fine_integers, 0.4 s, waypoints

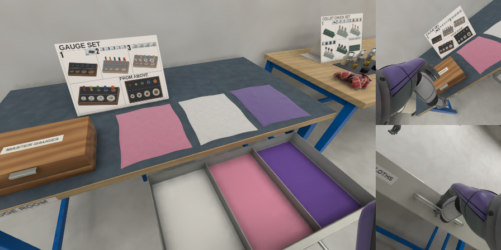R 151 -344 725, 89 0 -46, 46 0 89, 0, tips 14 42 123, 21 52 124, 4 51 123, -12 55 121. L 459 238 1103, 0 1 -100, -100 0 0, 61, tips 15 -9 125, 21 -84 125, 4 -85 125, -12 -85 122. Base. Head -20 41. Camera 175 -30 1295, 70 -26 -66, -34 -94 0
15120,-34433,72514,15567,15556,9418,0,1415,4236,12277,2074,5169,12433,371,5104,12271,-1236,5456,12088,45897,23833,110256,-22250,22161,113,6058,1467,-886,12475,2060,-8404,12549,395,-8484,12538,-1221,-8490,12194,0,0,0,-3509,7204

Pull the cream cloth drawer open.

15152,-34337,72710,15577,15586,9405,0,1941,7114,10743,1905,3523,11578,476,4659,12037,-1172,5248,11975,45739,23919,110282,-22286,22134,87,6083,1452,-896,12475,2059,-8388,12549,394,-8467,12535,-1220,-8507,12195,-24,2,-5,-3505,7205
